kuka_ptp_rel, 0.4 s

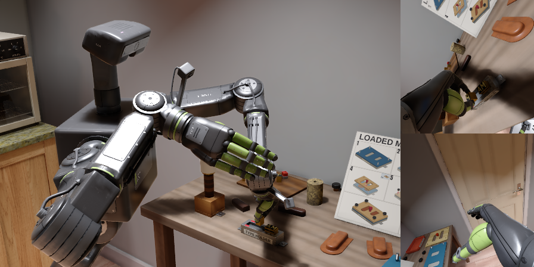R joints 106 75 -59 142 -121 98 -49, 417 -286 442, 77 35 -53, 49 -86 15, 96, tips 15 -12 123, 21 106 124, 4 106 125, -13 107 122, -28 104 102. L joints 100 16 -121 103 87 -103 135, 395 156 70, -35 20 -91, -51 -86 1, 7, tips 16 -31 124, 15 -61 125, 7 -45 63, -10 -43 56, -22 -42 51. Torso joints 447. Base. Camera 493 -1222 810, -18 93 -33, 98 18 -4

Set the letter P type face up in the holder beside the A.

R: PTP_REL {A1 0.00, A2 0.04, A3 0.02, A4 -0.05, A5 0.03, A6 -0.04, A7 -0.05}
L: PTP_REL {A1 -0.12, A2 0.11, A3 -0.01, A4 -0.03, A5 -0.17, A6 0.00, A7 -0.06}
L: GRIP(0.0)
